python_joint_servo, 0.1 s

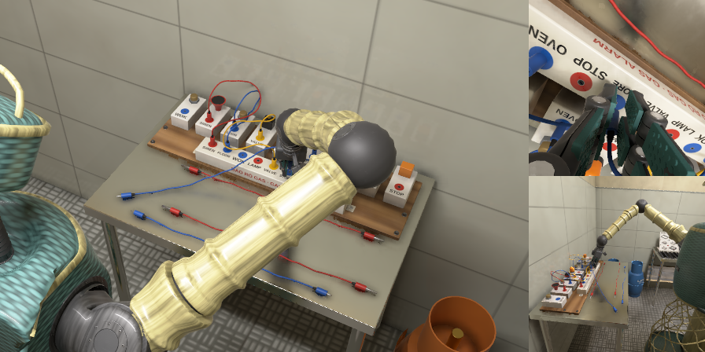R joints 127 31 32 103 -73 -35 33, 819 -190 952, 30 12 -95, -37 93 0, 13. Torso joints 651. Base. Camera -318 -665 2198, 62 30 -72, 47 -88 4
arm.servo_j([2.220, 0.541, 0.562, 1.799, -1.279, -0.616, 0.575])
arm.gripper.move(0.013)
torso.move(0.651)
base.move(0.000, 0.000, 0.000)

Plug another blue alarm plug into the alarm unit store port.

arm.servo_j([2.221, 0.540, 0.560, 1.800, -1.279, -0.615, 0.575])
arm.gripper.move(0.000)
